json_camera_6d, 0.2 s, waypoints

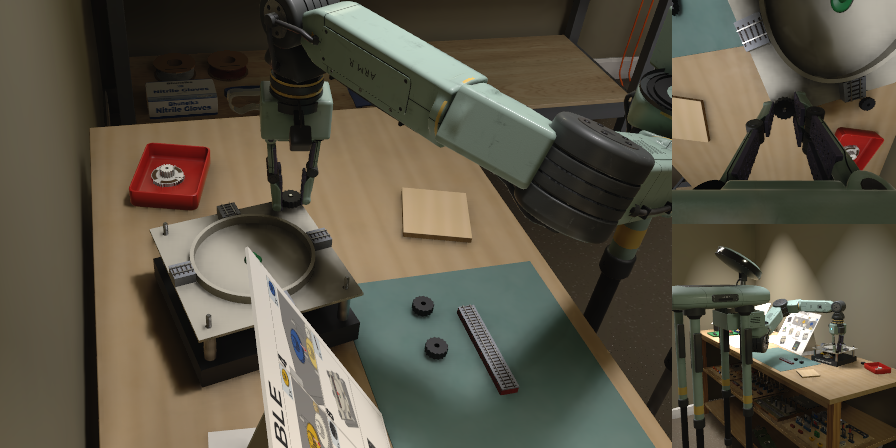R -58 -45 997, -8 77 63, -99 1 -14, 25. Base. Camera 703, 7 -77 -63
{"arm": {"position": [-0.058, -0.045, 0.997], "rotation": [0.113, 0.633, -0.766, -0.991, 0.012, -0.136], "gripper": 0.025}, "base": [0.000, 0.000, 0.000]}

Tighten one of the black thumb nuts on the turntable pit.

{"arm": {"position": [-0.059, -0.045, 0.997], "rotation": [-0.365, 0.565, -0.740, -0.928, -0.287, 0.239], "gripper": 0.000}, "base": [0.000, 0.000, 0.000]}
